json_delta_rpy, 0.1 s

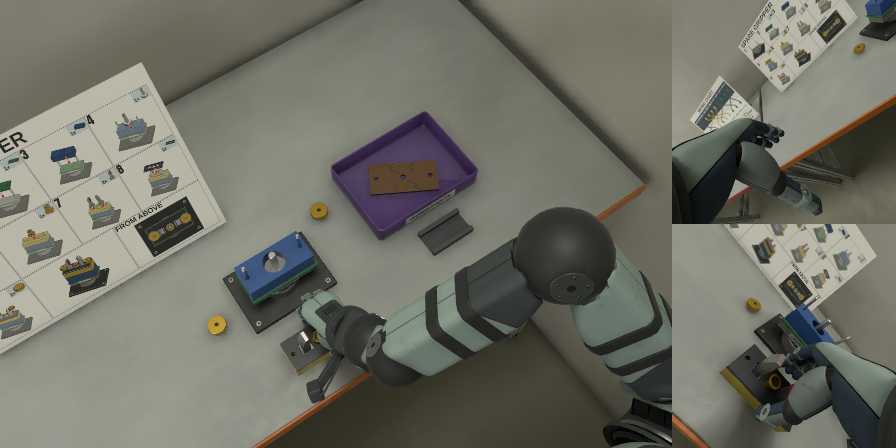R 498 -38 43, 1 5 -100, 97 -25 0, 58, tips 12 4 104, 18 74 106, 3 74 105, -11 74 103. L 438 353 172, 0 0 -100, -100 0 0, 81, tips 13 10 103, 18 -89 104, 3 -89 105, -11 -90 102. Base. Camera 242 156 1039, 32 -31 -89, -76 -65 -5

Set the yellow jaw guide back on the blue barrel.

{"right": {"position": {"x": -0.2, "y": -0.3, "z": -5.8}}}
